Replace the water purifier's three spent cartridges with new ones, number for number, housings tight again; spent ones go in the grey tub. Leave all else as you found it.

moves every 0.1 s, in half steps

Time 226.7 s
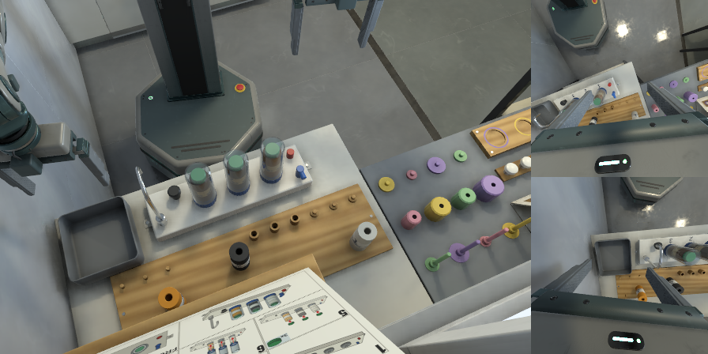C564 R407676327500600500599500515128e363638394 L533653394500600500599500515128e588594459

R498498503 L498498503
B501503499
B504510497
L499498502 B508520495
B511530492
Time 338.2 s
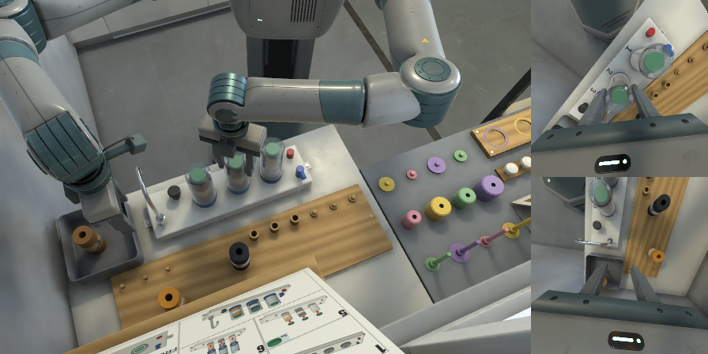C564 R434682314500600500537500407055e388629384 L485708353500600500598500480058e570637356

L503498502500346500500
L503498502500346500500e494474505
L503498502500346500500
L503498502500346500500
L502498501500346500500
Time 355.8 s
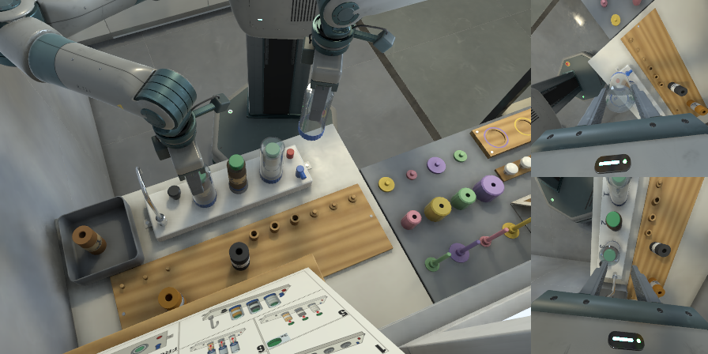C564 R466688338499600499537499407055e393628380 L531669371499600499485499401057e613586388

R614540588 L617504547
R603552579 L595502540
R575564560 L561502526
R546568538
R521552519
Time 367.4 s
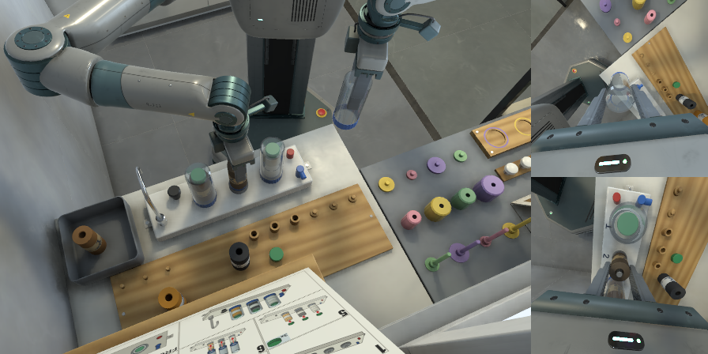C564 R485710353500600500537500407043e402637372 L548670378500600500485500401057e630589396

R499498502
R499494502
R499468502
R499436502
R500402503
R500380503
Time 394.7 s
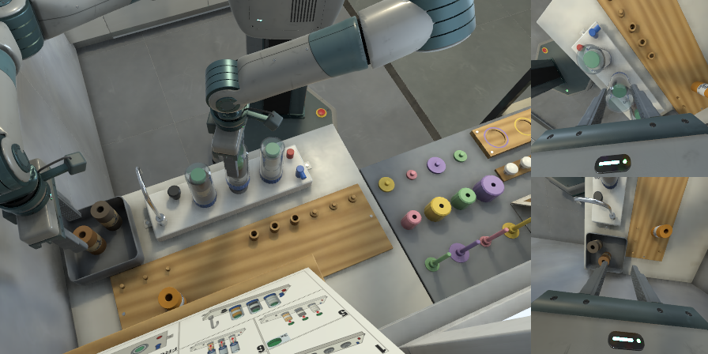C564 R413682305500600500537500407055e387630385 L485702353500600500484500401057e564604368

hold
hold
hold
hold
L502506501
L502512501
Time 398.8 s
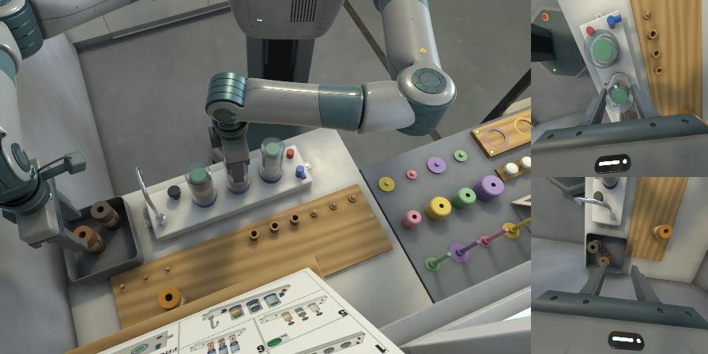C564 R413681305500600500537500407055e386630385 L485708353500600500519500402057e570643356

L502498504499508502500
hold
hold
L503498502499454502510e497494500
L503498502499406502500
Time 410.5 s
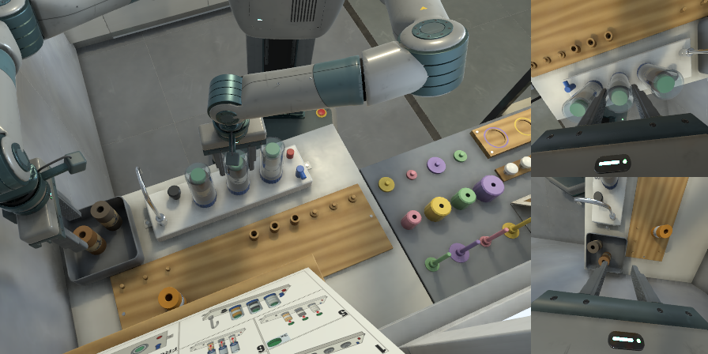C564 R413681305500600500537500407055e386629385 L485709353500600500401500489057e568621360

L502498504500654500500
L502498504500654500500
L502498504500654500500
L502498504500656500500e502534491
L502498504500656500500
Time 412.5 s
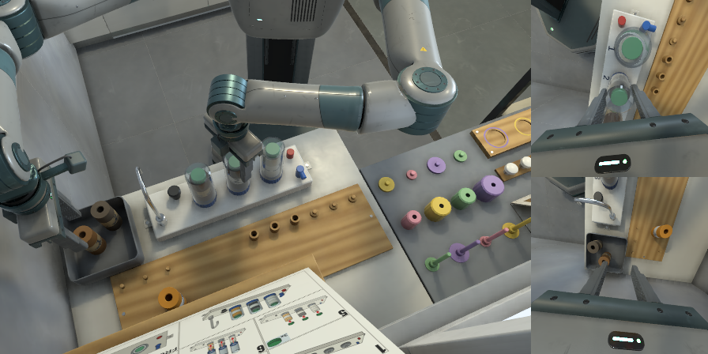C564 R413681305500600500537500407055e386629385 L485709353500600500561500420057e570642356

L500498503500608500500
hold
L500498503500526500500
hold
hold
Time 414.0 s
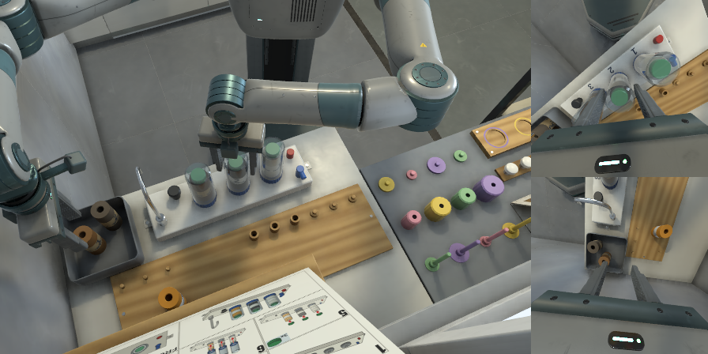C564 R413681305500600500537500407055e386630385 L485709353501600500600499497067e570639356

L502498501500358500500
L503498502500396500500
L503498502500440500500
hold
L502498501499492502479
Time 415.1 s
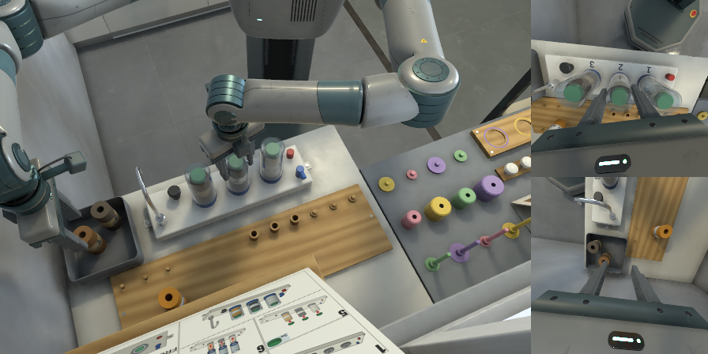C564 R413681305500600500537500407055e386629385 L485709353501600500583500556057e570637356

L500498503500622500500e501514498
L502498501500640500500
L502498501500646500500
L502500501500644500500
L500498503500626500500
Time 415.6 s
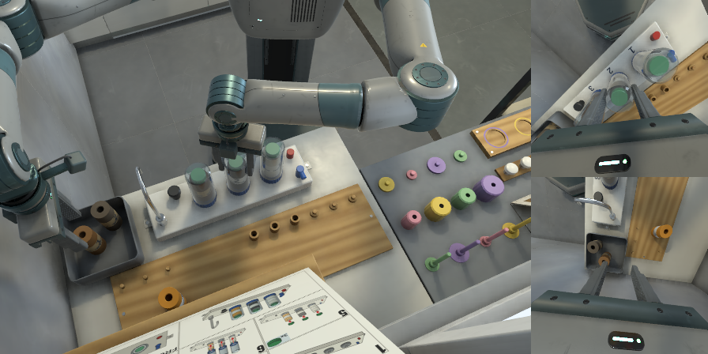C564 R413681305500600500537500407055e386630385 L485710353500600500596500470057e570640356

L500498503500606500500
L500498503500590500500
L500498503500580500500
L500498503500560500500
hold
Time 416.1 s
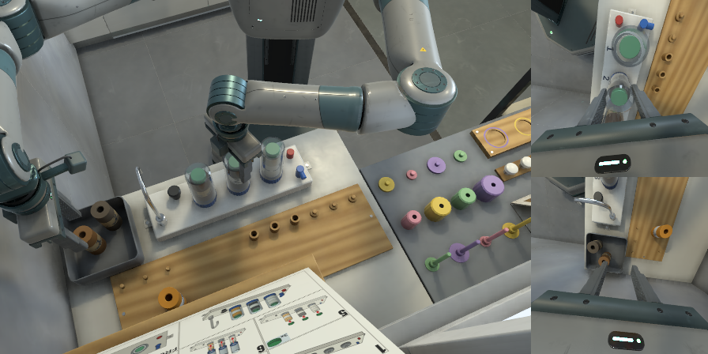C564 R413681305500600500537500407055e386630385 L485710353500600500563500422058e570642356

hold
hold
hold
hold
L502498504500504500514
hold
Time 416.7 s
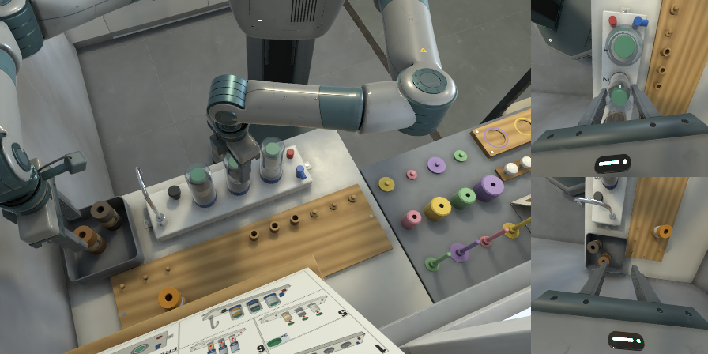C564 R413681305500600500537500407055e386630385 L485710353500600500557500418068e570643356

L503498502
hold
L503482500
L502452501
L490420497500506500500
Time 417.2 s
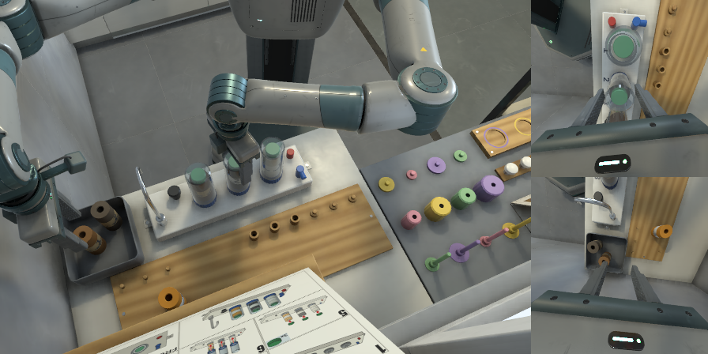C564 R413681305500600500537500407055e386630385 L485708353500600500556500417072e570642356

L466400489498514499500
L436410479500526500503
L406442465500536500500
L398494462500540500500
L408548465498536499500
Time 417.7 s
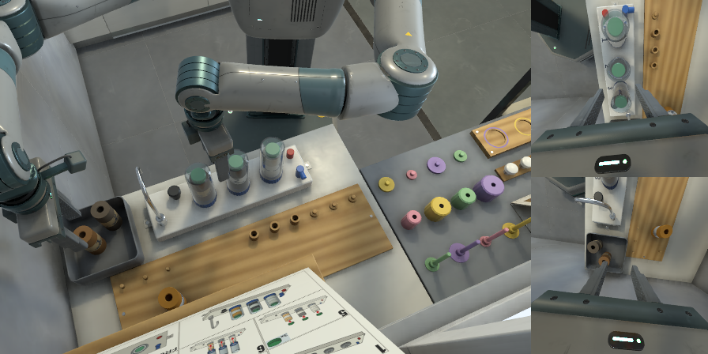C564 R413681305500600500537500407055e386630385 L472694348500600501541501409075e556635358

L435584476497526500500
L465596486
L486580495
L498550499
L500522503499502502500
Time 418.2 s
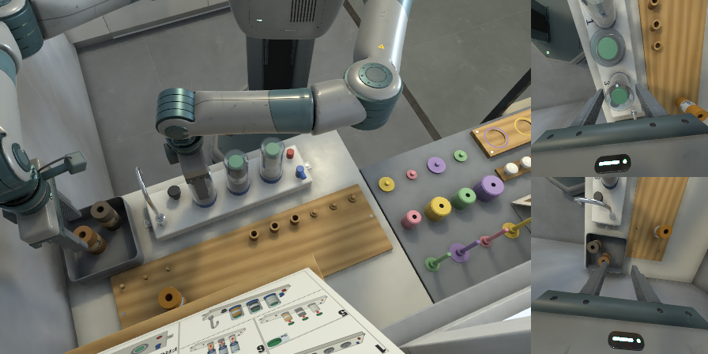C564 R413681305500600500537500407055e387630385 L464709344500600500531500405075e548644359

hold
L503500502500500500471
hold
L503498502
hold
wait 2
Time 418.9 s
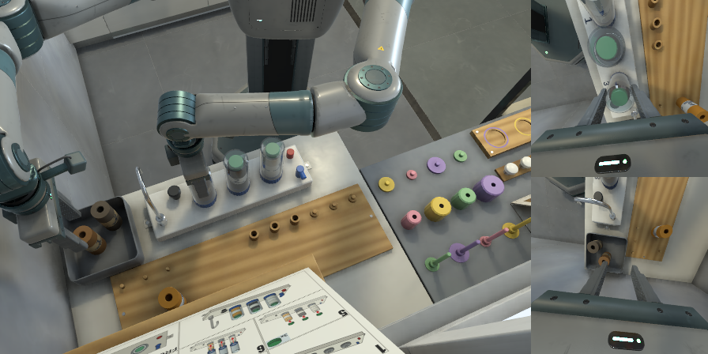C564 R413681305500600500537500407055e386630385 L464710344500600500530500405058e548644359

L502498504500454500500
L502498504500408500500e493490502
L502498504500366500500
L502498504500350500500
L502498504500346500500
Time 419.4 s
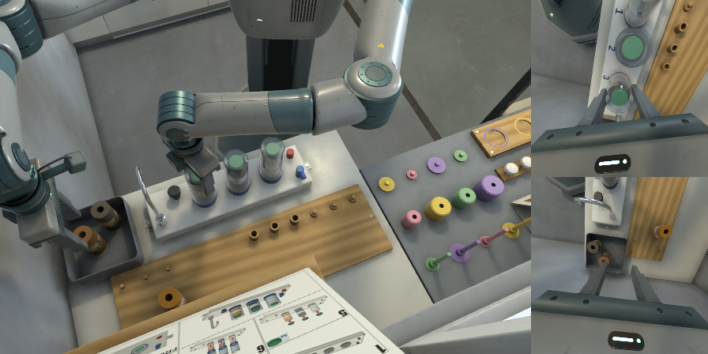C564 R413681305500600500537500407055e386629385 L464710344500600500577500436058e548643359

L502498504500346500500
L502498504500346500500
L502498504500346500500
L502498504500346500500
L502498504500346500500
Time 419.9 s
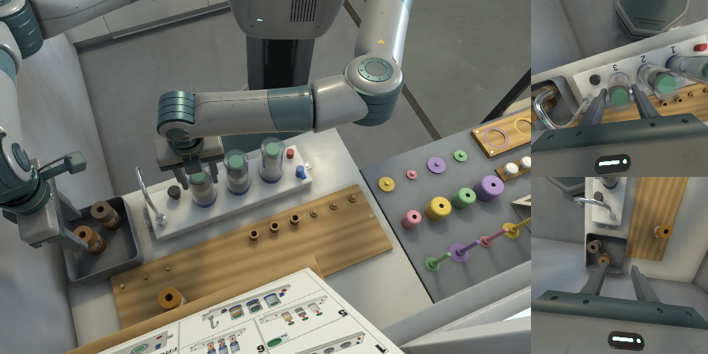C564 R413681305500600500537500407055e386630385 L464710344500600500594500534058e548640359

L502498504500346500500
L502498504500346500500
L500498503500346500500
L500498503500346500500
L500498503500346500500
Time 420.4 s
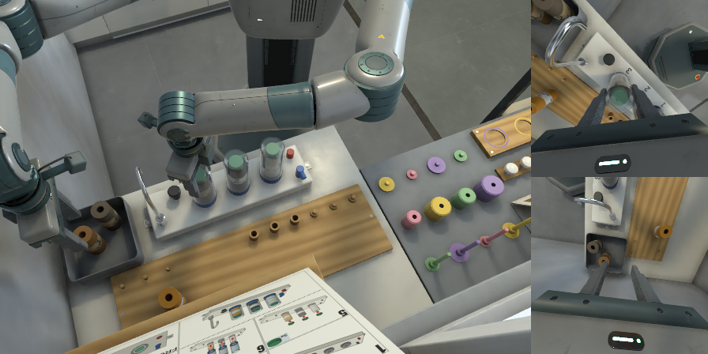C564 R413681305500600500537500407055e386630385 L464709344500600500518500598058e548638360

L500498503500346500500e494480505
L500498503500346500500
L500498503500346500500
L500498503500346500500
L500498503500346500500
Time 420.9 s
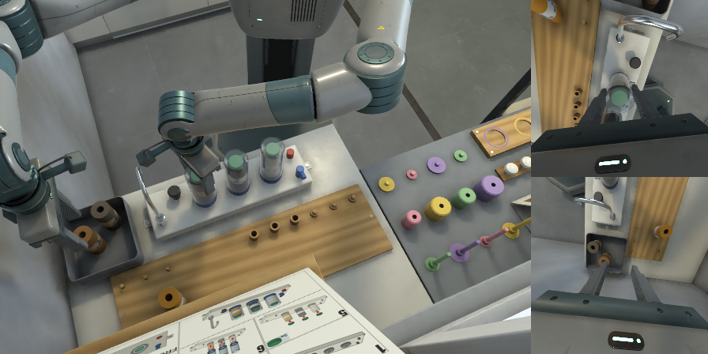C564 R413681305500600500537500407055e386629385 L464709345500600500424500565058e548633361

L500498503500346500500
L500498503500346500500
L500498503500346500500
L502498501500346500500
L502498501500346500500
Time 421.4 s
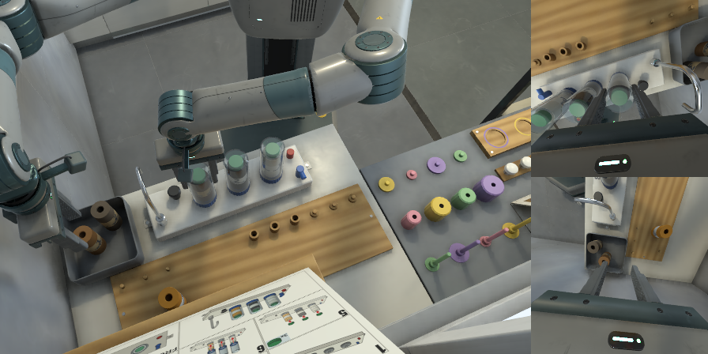C564 R413681305500600500537500407055e386629385 L464709344500600500405500467058e547628362

L502498501500346500500e486468515
L502498501500346500500
L503498502500354500500
L503498502500392500500
hold
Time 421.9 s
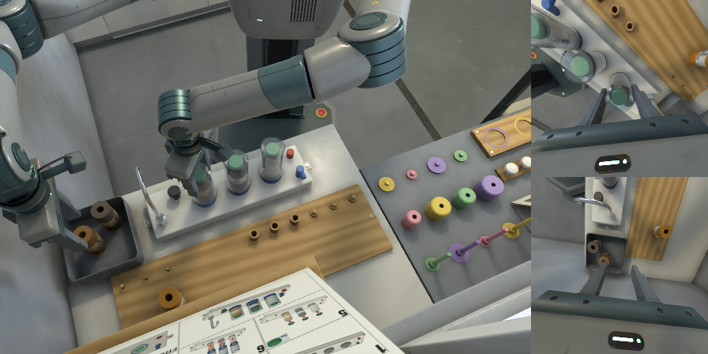C564 R413681305500600500537500407055e387630385 L464709344500600500475500403058e545621365

L503498502500474500500
hold
hold
hold
L502498504500546500510
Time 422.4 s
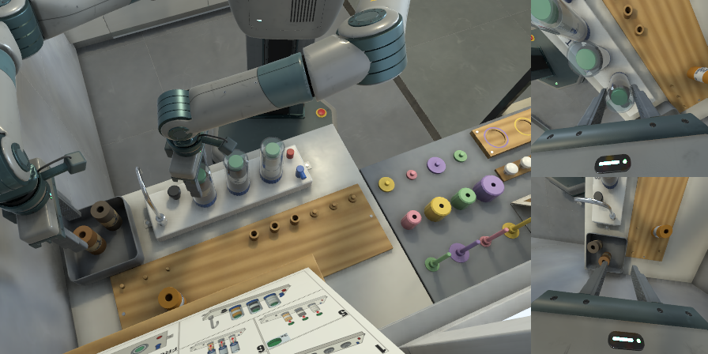C564 R413681305500600500537500407055e387630385 L464709344500600500486500401058e544620365

L502498504500592500500
L503498502500632500500
L502498501500646500500
L502498501500652500500
L502500501500654500500
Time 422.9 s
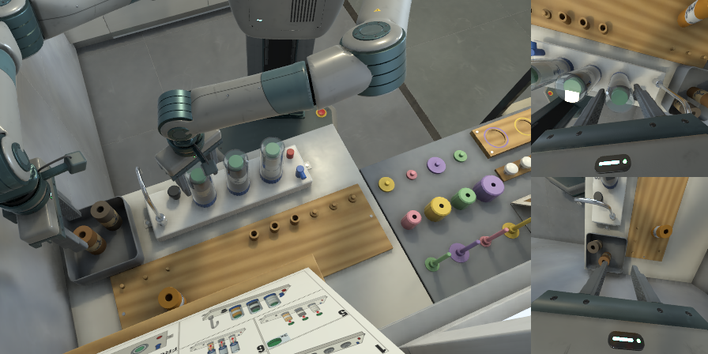C564 R413681305500600500537500407055e387630385 L464709345500600500421500439068e546626363

L502498501500654500500
L502498501499654502500
L503498502499654502500
L503498502499654502500
L503498502500654500500
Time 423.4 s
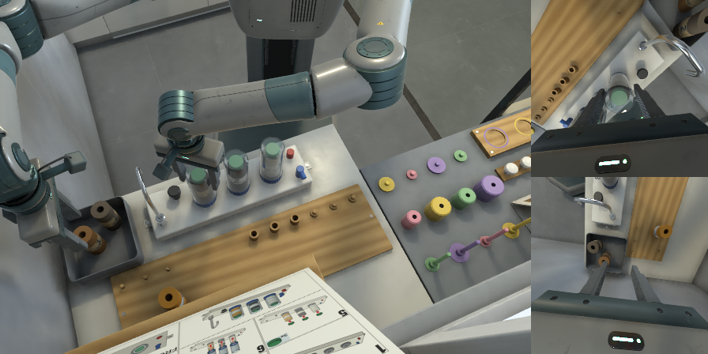C564 R413681305500600500537500407055e387630385 L464709345500600500407500538068e548632361

L502498501500652500500
L502498501500652500500
L502498501500654500500
L503498502500654500500
L503498502500654500500
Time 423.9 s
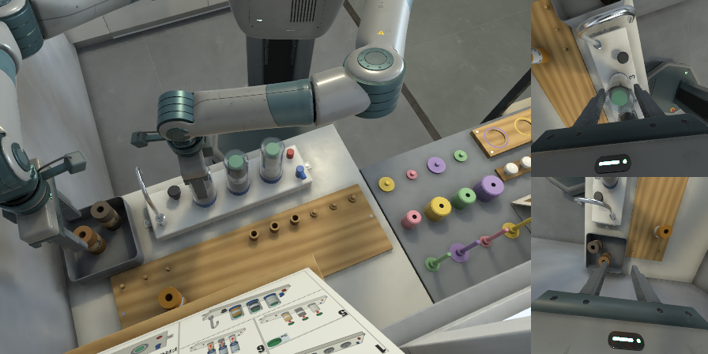C564 R413681305500600500537500407055e387630385 L464709345500600501486500599068e548636360

L503498502500654500500
L502498504500654500500
L500500503500654500500
L502498501500654500500
L502498501500654500500
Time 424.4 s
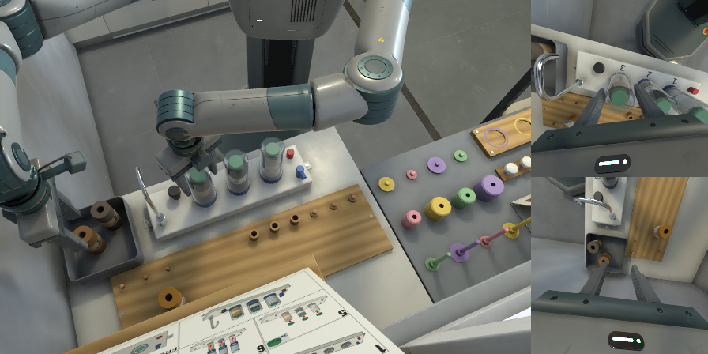C564 R413681305500600500537500407055e387630385 L464709345500600500578499562068e548640359

L502498501500652500500
L503498502500652500500
L503498502500654500500
L503498502500654500500
L502498501500654500500
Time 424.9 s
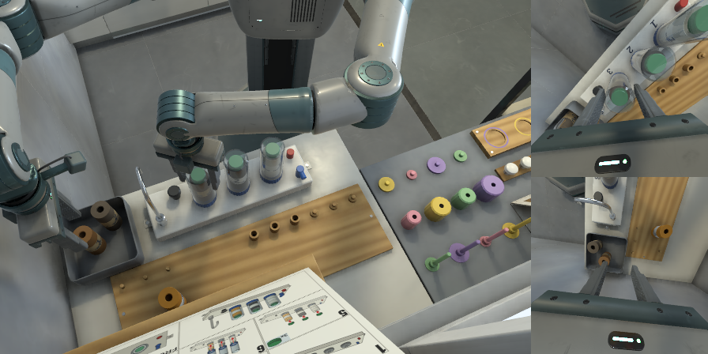C564 R413681305500600500537500407055e387630385 L464709345500600500593500464068e548643359

L502498501500654500500
L500498503500646500500
L500498503500608500500
hold
hold
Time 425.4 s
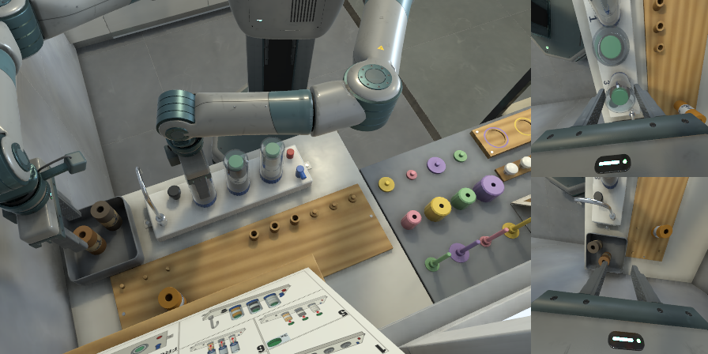C564 R413681305500600500537500407055e387630385 L464709345500600500534500406068e548644359

L503498502500508500478
hold
hold
hold
L503498502500492500500
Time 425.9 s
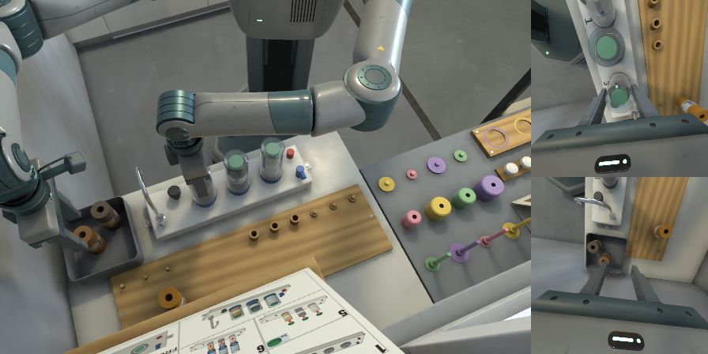C564 R413682305500600500537500407055e387630385 L464709344500600500530500405058e548644359

L503498502500454500500
L503498502500408500500
L503498502500372500500
L502498504500354500500e493486502
L502498504500348500500
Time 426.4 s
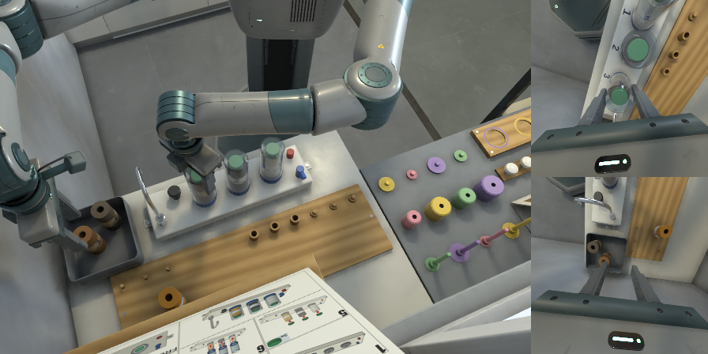C564 R413681305500600500537500407055e386630385 L464709344500600500583500444058e548643359

L502498504500346500500
L502498504500346500500
L502498504500346500500
L502498504500346500500
L502498504500346500500
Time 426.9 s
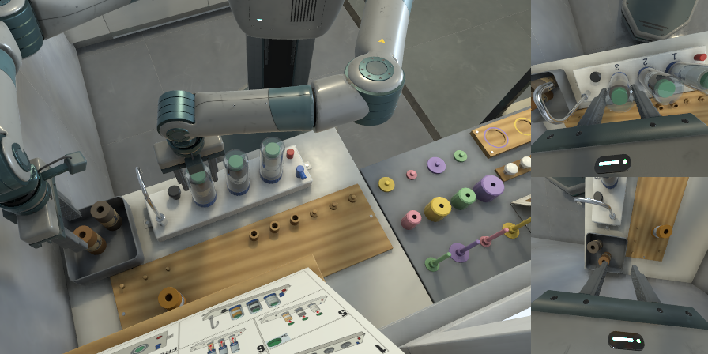C564 R413681305500600500537500407055e386629385 L464709344500600500590500544058e548640359

L502498504500346500500
L502498504500346500500
L502498504500346500500
L500498503500348500500
L500498503500348500500
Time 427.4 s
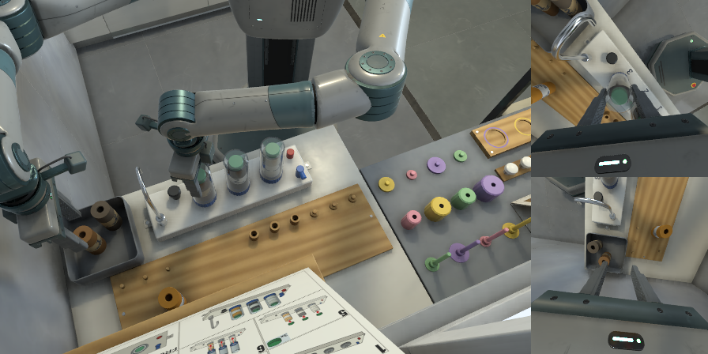C564 R413681305500600500537500407055e386629385 L464709344500600500508500600058e548637360

L500498503500346500500
L500498503500346500500
L500498503500346500500e492478507
L500498503500346500500
L500498503500346500500
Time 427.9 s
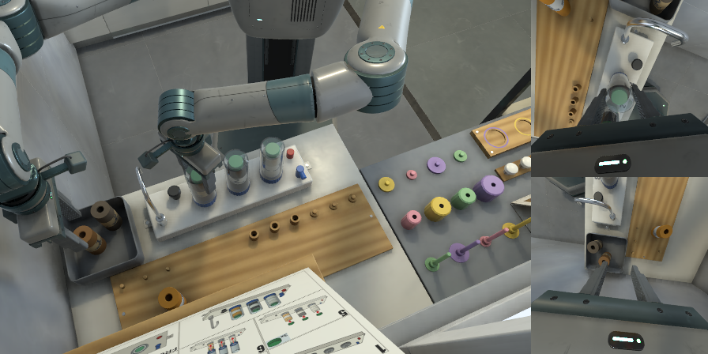C564 R413681305500600500537500407055e386630385 L464709345500600500418500557058e548633361

L500498503500346500500
L500498503500346500500
L502498501500346500500
L502498501500346500500
L502498501500346500500
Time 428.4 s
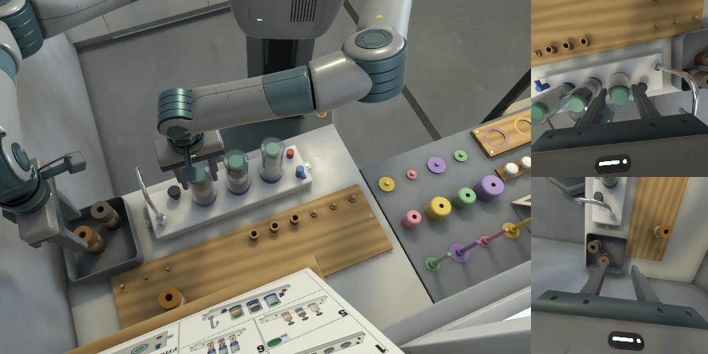C564 R413681305500600500537500407055e386630385 L464709345500600500409500458058e547628362

L502498501500346500500
L502498501500346500500
L502498501500354500500
L503498502500392500500
hold
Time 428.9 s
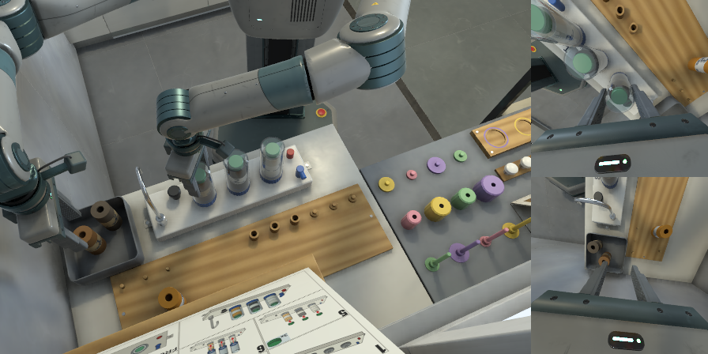C564 R413681305500600500537500407055e386630385 L464708344500600500480500402058e545622364

L503498502500474500500
hold
hold
hold
L503498502500546500510
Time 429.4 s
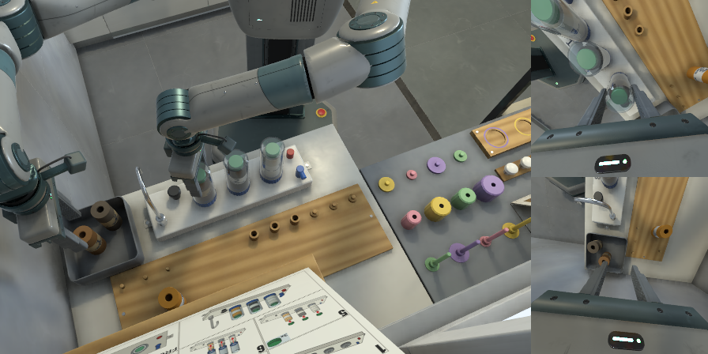C564 R413681305500600500537500407055e386630385 L464708344500600500486500401058e545621365

L503498502500592500509
L503498502500632500500
L502498501500646500500
L502498501499652502500
L502498501499654502500
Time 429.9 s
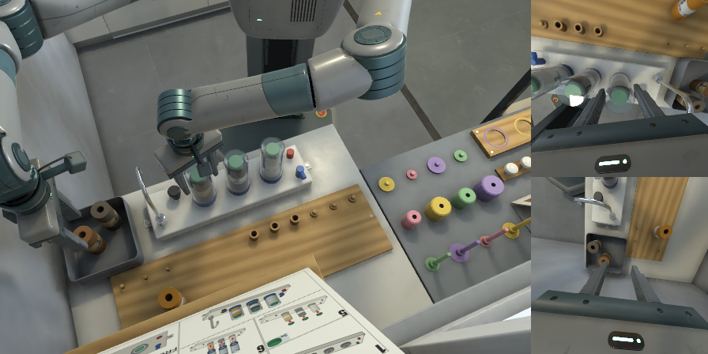C564 R413681305500600500537500407055e387630385 L464708344500600500415500447067e546626363

L502498504500654500500
L502498504500654500500
L500498503500654500500
L502498501500654500500
L502498501500654500500
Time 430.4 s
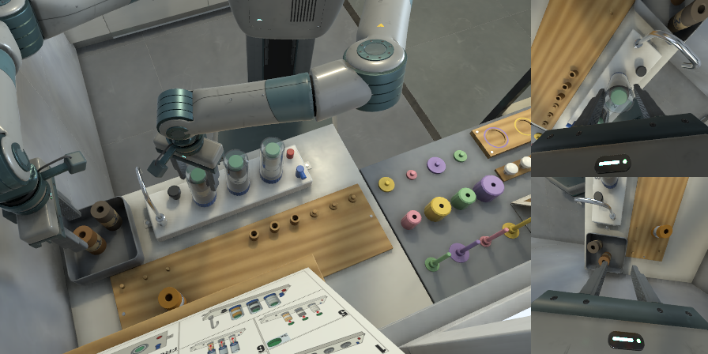C564 R413681305500600500537500407055e386630385 L464708345500600500412500547067e547632361

L503498502500652500500
L503498502500652500500
L503498502500654500500
L502498501500654500500
L502498501500654500500
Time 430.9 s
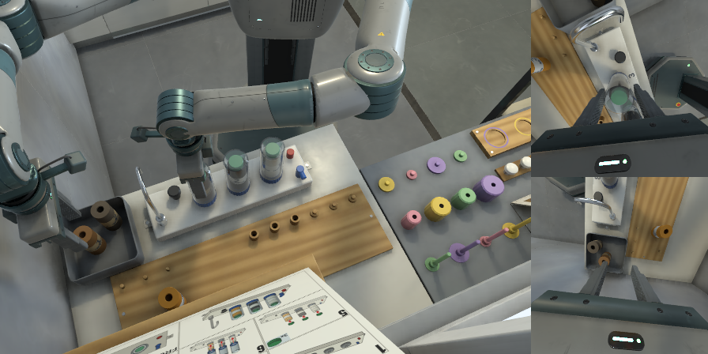C564 R413681305500600500537500407055e386630385 L464708345500600500496500600067e548637360

L502498501500654500500
L503498502500654500500
L503498502500654500500
L503498502500654500500
L502498501500654500500
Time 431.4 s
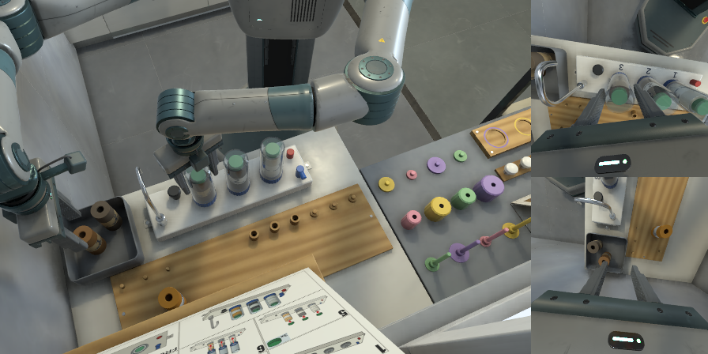C564 R413681305500600500537500407055e386630385 L464708345500600500584500554067e548640359

L502498501500652500500
L500498503500652500500
L503498502500654500500
L503498502500654500500
L502498501500654500500
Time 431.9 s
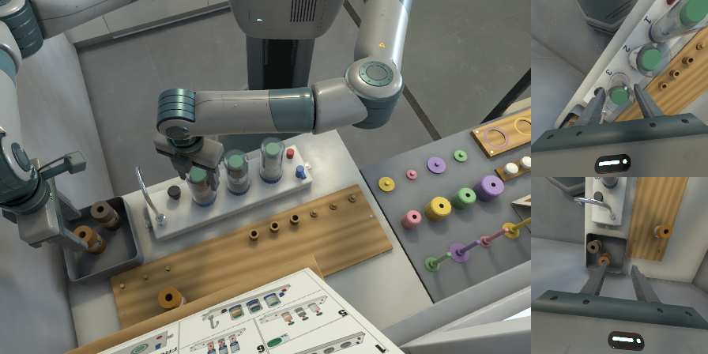C564 R413681305500600500537500407055e386630385 L464708344500600500589500454067e548643359

L500498503500654500500
L500498503500646500500
L503498502500608500500
hold
hold
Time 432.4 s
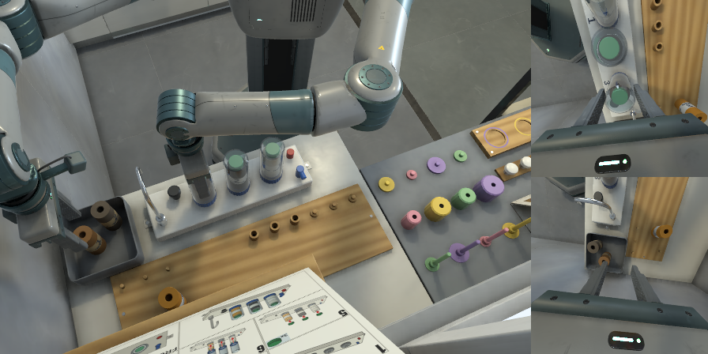C564 R413681305500600500537500407055e386630385 L464708345500600500532500405067e548644359

L502498501498508499479
hold
hold
hold
L500498503500492500500
L500498503500454500500
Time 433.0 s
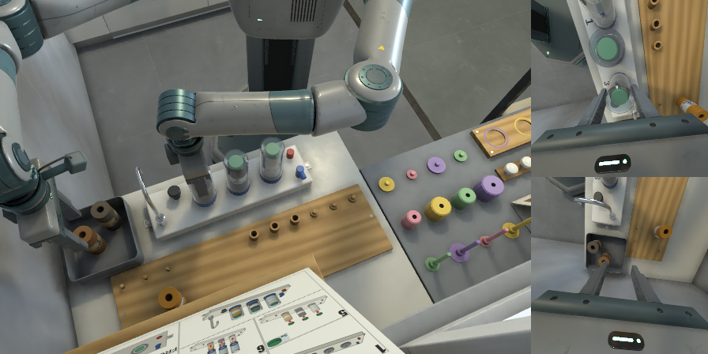C564 R413681305500600500537500407055e386630385 L464708344500600500531500405058e548644359

L500498503500408500500
L500498503500372500500
L500498503498354499500e495488504
L502498501498348499500
L502498501498346499500
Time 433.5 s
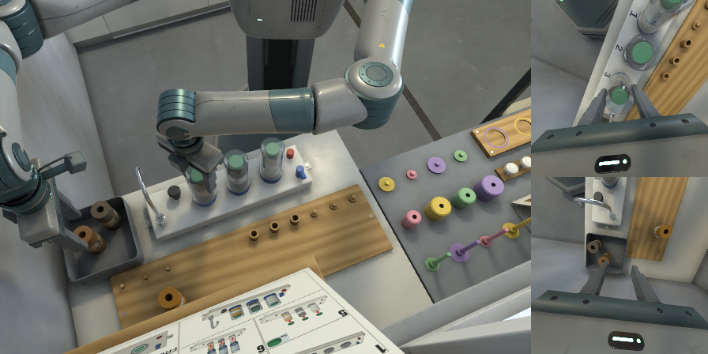C564 R413681305500600500537500407055e386630385 L464708344500600500588500453058e548642359

L502498501500344500500
L502498501500346500500
L503498502500346500500
L503498502500346500500
L502498504501346498500
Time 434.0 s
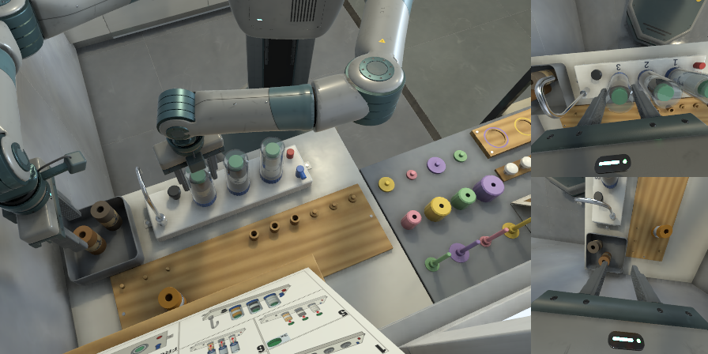C564 R413681305500600500537500407055e386630385 L464708344500600500585500552058e548640359

L502498504501346498500
L502498504501346498500e494484505
L502498504501346498500
L502498504501346498500
L502498504500346500500
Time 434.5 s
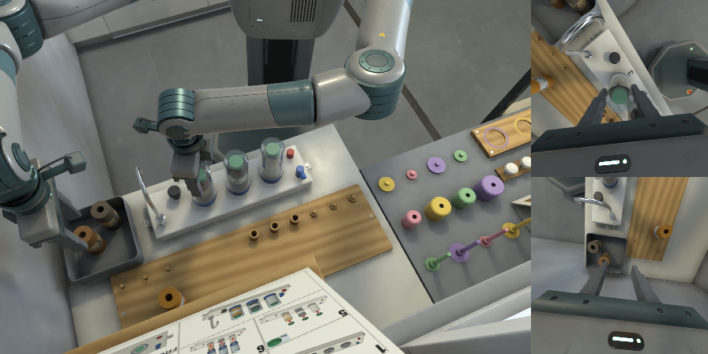C564 R413681305500600500537500407055e386630385 L464708344500600500498500600058e548636360

L502498504502346501500
L502498504502346501500
L502498504502346501500
L502498504502346501500
L502498504502346501500
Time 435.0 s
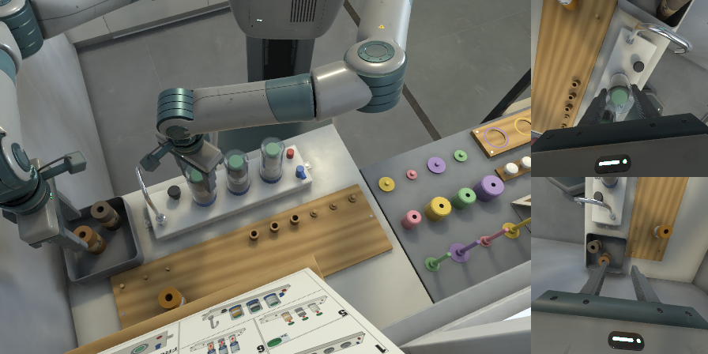C564 R413681305500600500537500407055e386630385 L464708344500600500412500548058e548632361

L502498504502346501500e491474508
L502498504502346501500
L502498504502346501500
L500498503500346500500
L500498503500346500500
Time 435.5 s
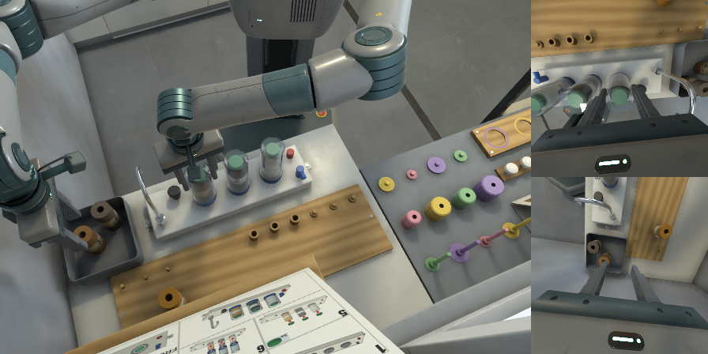C564 R413681305500600500537500407055e387630385 L464708344500600500414500449058e546626363

L500498503499346502500
L500498503499354502500
L500498503500392500500
hold
hold
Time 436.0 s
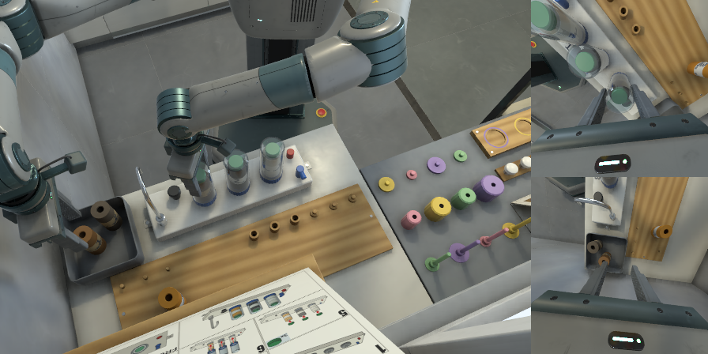C564 R413681305500600500537500407055e387630385 L464708344500600500483500401058e545621365

hold
hold
hold
L500498503499546502510
L500498503499592502500
